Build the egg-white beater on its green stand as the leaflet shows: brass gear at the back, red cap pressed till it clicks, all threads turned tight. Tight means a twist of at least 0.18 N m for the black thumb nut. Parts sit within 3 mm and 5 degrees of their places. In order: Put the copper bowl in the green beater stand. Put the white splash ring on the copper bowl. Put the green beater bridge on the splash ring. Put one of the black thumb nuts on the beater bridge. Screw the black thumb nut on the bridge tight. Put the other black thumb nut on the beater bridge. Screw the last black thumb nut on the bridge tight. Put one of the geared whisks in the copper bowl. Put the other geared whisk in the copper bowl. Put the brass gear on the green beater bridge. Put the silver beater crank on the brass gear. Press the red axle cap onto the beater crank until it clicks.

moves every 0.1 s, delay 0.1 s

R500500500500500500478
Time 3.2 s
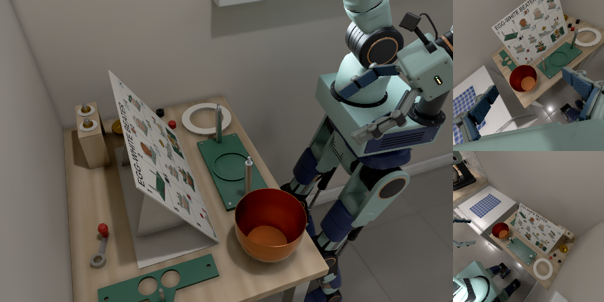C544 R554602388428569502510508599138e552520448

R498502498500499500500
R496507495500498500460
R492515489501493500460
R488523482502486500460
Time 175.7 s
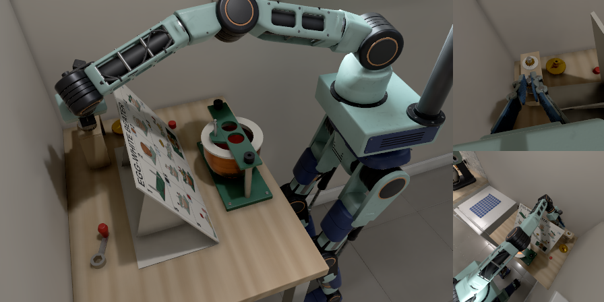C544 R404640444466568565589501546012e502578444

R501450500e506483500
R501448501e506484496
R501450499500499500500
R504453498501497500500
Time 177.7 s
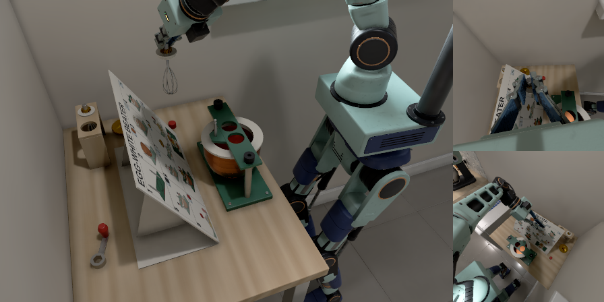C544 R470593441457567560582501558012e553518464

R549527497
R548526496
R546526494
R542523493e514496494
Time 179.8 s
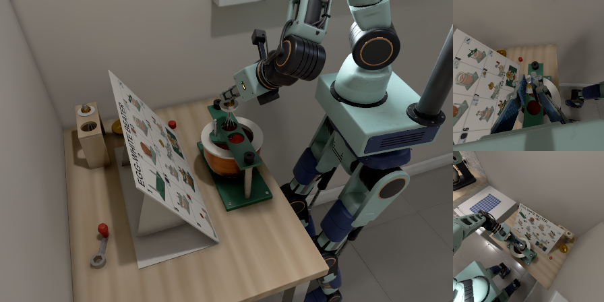C544 R500629437458569560582500557012e544523457

R500530500
R500521500
R501513500
R501507500
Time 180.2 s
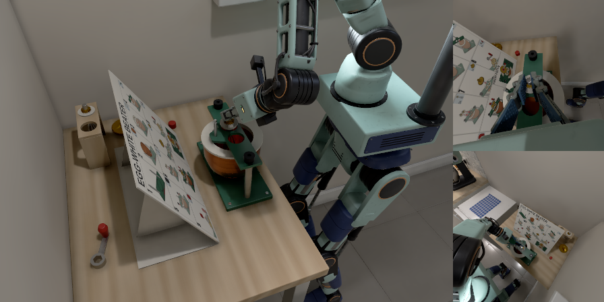C544 R500641437458569560582500557012e536528455

R500504500
R499502500
hold
hold
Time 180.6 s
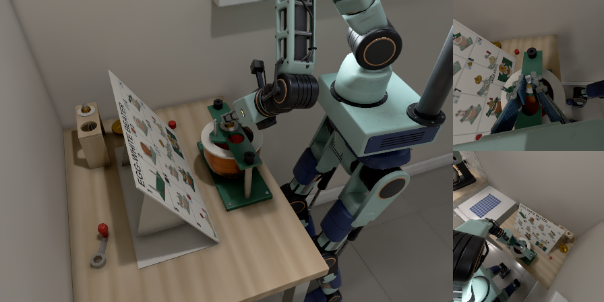C544 R500642437458569559582500557012e535529454

R500501500500500500512
hold
hold
hold
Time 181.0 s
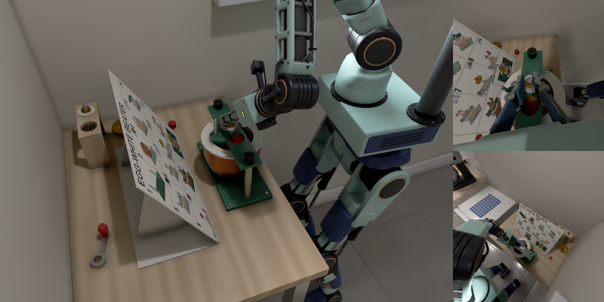C544 R500642437458569560582500557024e535529454

hold
hold
R500494500
R499487500
R494481503500501500500
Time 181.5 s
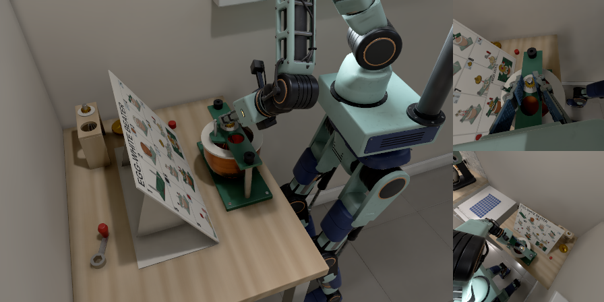C544 R500640437458569559582500557025e537527455

R486479506501503501503e510493509
R473478509502504501500e503498510
R461478511502505501503e497501510
R455478512502505501500e493504508
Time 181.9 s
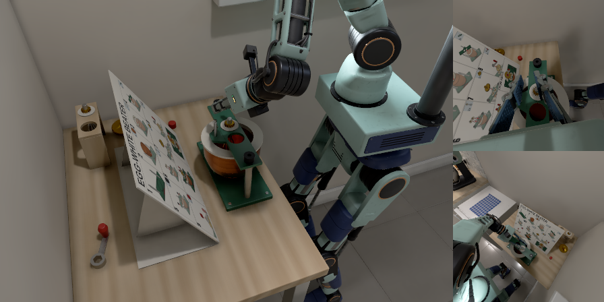C544 R491631440461568562585500553028e539525459

R454478510502504501500e491506506
R453478507502503502500e489508504
R453478506502502502500e487509503
R452478505501502502503e485510501
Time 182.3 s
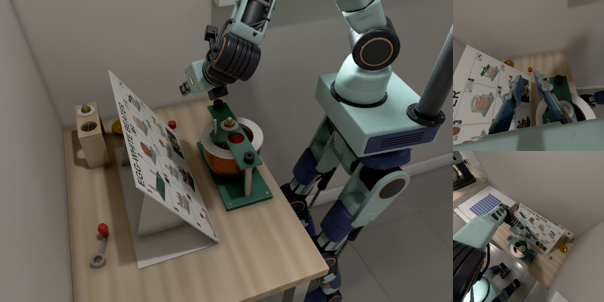C544 R471622444464566566588500548028e534529461

R451479504e483512500
R451481503501500501500e481515498
R451483503501500501500
R449485504
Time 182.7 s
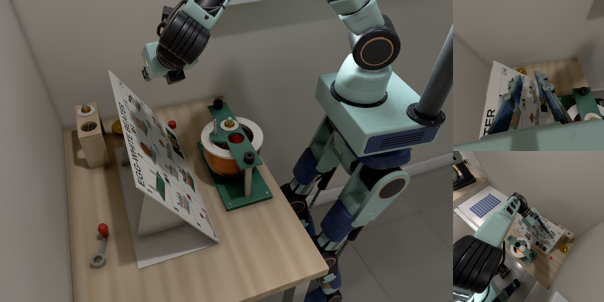C544 R450613446466565568589500545031e526535461

R448488504
R449492503501499501503
R448497503e475531489
R447504505
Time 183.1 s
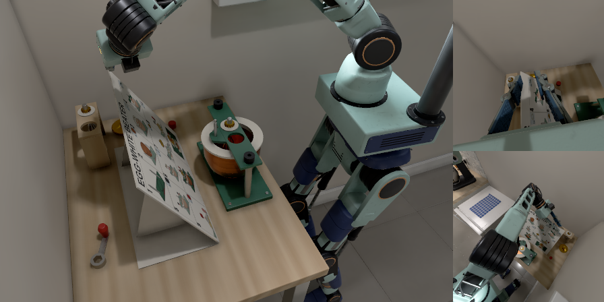C544 R428608449467565568590499545034e516547456

R449513506
R454522507
R460532508500498502500
R468539511
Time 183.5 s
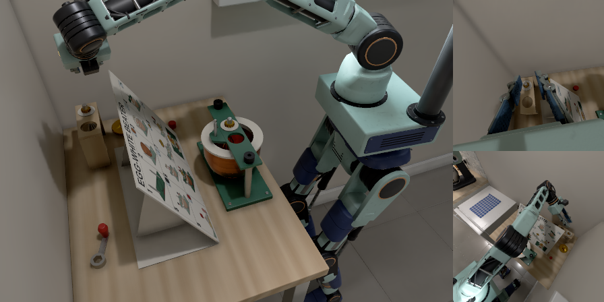C544 R408615452467565569590499544034e506565449

R476544513
R484546513
R490543513e492520510
R496532511
